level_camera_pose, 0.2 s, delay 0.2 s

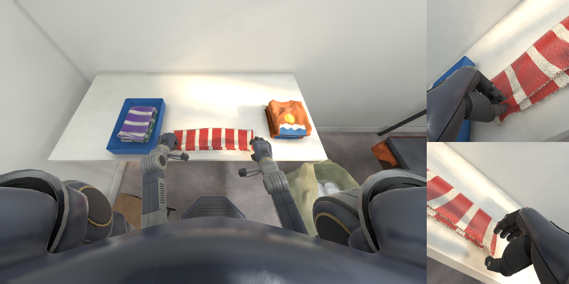R 189 624 291, -1 91 41, 0 -41 91, 45, tips 15 17 124, 21 77 126, 4 76 125, -12 76 122, -28 79 109. L -194 646 329, 0 97 25, 0 25 -97, 1, tips 15 -37 125, 21 -54 127, 4 -53 127, -13 -47 122, -27 -49 109. Base. Head 0 62. Camera 666, 0 88 47, 100 0 0
R547656323499591541500459591045t500500500i500500500m500500500r500500500l500500500 L452661332500597525500525403001t500500500i500500500m500500500r500500500l500500500 B500500500 E500500

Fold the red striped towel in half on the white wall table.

R547656323499591540500460591045m500499500l500499500 L452660332500597524500524403000t502479493i499513495m501508496l500499500
